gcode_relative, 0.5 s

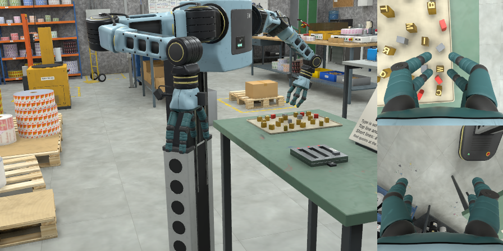R 150 -480 1071, 0 0 -100, 0 100 0, 112, tips 19 -66 131, 19 66 131, -19 66 131, -19 -66 131. L 128 661 939, -33 -26 -91, -62 79 0, 29, tips 19 23 131, 19 -23 131, -19 -22 131, -19 22 131. Base. Camera 627 -1361 1369, -46 85 -25, 88 46 -4

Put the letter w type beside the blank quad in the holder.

T1 G91 G1 X0.0 Y-0.2 Z-0.1
T2 G91 G1 X1.7 Y0.4 Z-36.9 A0.0 B0.0 C0.0 S29.2
